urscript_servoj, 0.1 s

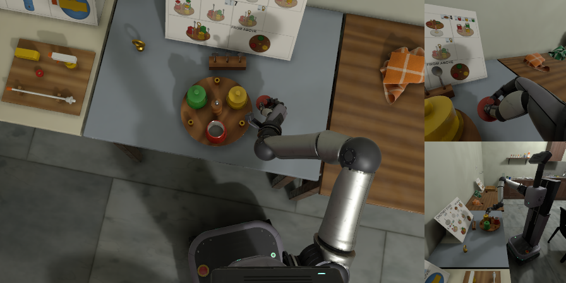R joints 121 28 28 116 38 67 16, 556 -166 76, 66 23 -71, 32 -95 0, 3, tips 12 28 104, 13 50 105, 6 37 55, -8 34 50. Torso joints 696. Base. Camera 210 71 1411, 19 -4 -98, -21 -98 0
servoj([2.1068, 0.4942, 0.4935, 2.0267, 0.6649, 1.1674, 0.2717])
rq_move(247)
set_thumb([0.012, 0.028, 0.104])
set_index([0.013, 0.050, 0.105])
set_middle([0.006, 0.037, 0.055])
set_ring([-0.008, 0.034, 0.050])
set_torso([0.696])
set_base([0.000, 0.000, 0.0000])

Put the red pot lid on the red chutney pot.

servoj([2.2213, 0.4750, 0.5500, 2.1645, 0.7633, 1.2335, 0.2533])
rq_move(255)
set_thumb([0.014, 0.041, 0.100])
set_index([0.015, 0.036, 0.100])
set_middle([0.006, 0.037, 0.054])
set_ring([-0.008, 0.034, 0.049])
set_base([0.000, 0.000, 0.0002])
